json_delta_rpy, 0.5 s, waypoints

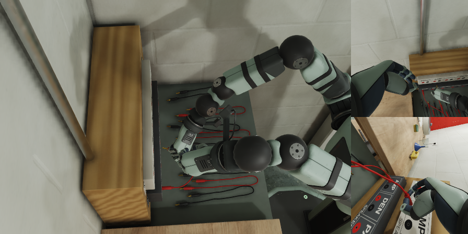R 626 -119 276, 54 -14 -83, 24 97 0, 2, tips 16 28 90, 16 48 92, 5 38 52, -8 36 47. L 586 25 587, 4 -61 -79, -92 -33 20, 9, tips 13 -29 105, 18 -50 105, 3 -50 105, -10 -51 102. Base. Camera 639 380 1363, -2 -50 -87, -100 6 -1

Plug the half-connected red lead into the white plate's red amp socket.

{"right": {"position": {"x": 19.3, "y": -6.9, "z": -1.4}, "rotation": {"roll": 0.2, "pitch": -0.2, "yaw": 6.1}, "grip": 0.00, "thumb": {"thumb_x": 0.3, "thumb_y": 5.1, "thumb_z": -2.1}, "index": {"index_x": 0.2, "index_y": -6.5, "index_z": -3.8}, "middle": {"middle_x": 0.0, "middle_y": 0.0, "middle_z": -0.1}, "ring": {"ring_x": 0.0, "ring_y": -0.7, "ring_z": 0.2}}, "left": {"position": {"x": -1.1, "y": 1.9, "z": 0.6}, "rotation": {"roll": -0.1, "pitch": 0.0, "yaw": 0.0}, "thumb": {"thumb_x": 0.0, "thumb_y": 0.3, "thumb_z": 0.1}, "index": {"index_x": -0.1, "index_y": -0.7, "index_z": 0.4}, "middle": {"middle_x": 0.0, "middle_y": -0.2, "middle_z": 0.1}, "ring": {"ring_x": 0.0, "ring_y": -0.5, "ring_z": 0.0}}}
